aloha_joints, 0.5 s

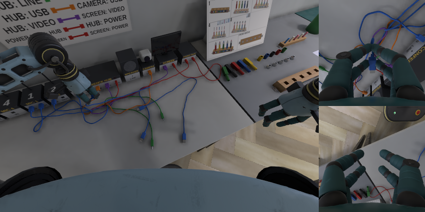R joints 77 108 -70 140 98 -92 -58, 288 -367 191, 0 0 -100, 0 100 0, 27, tips 18 -22 131, 19 22 131, -19 21 131, -19 -21 131. L joints 72 72 -73 121 -95 92 102, 403 281 140, 0 0 -100, 59 81 0, 0, tips 18 5 130, 19 -5 131, -19 -11 131, -19 14 131. Torso joints 667. Base. Head 0 60. Camera 119 0 570, 50 0 -87, 0 -100 0
[1.262, 1.262, -1.279, 2.118, -1.655, 1.611, 1.783, 0.00, 0.018, 0.005, 0.130, 0.019, -0.005, 0.131, -0.019, -0.011, 0.131, -0.019, 0.014, 0.131, 1.336, 1.889, -1.215, 2.435, 1.718, -1.599, -1.005, 0.25, 0.018, -0.022, 0.131, 0.019, 0.022, 0.131, -0.019, 0.021, 0.131, -0.019, -0.021, 0.131, 0.667, 0.000, 0.000, 0.000, -0.001, 1.049]

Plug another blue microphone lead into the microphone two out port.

[1.139, 1.495, -1.283, 1.799, -1.635, 1.443, 2.123, 0.00, 0.019, -0.026, 0.107, 0.019, 0.039, 0.088, -0.019, 0.033, 0.093, -0.019, -0.031, 0.094, 1.335, 1.885, -1.214, 2.434, 1.716, -1.601, -1.003, 0.24, 0.018, -0.022, 0.131, 0.019, 0.022, 0.131, -0.019, 0.021, 0.131, -0.019, -0.021, 0.131, 0.667, 0.000, 0.000, 0.000, -0.001, 1.047]
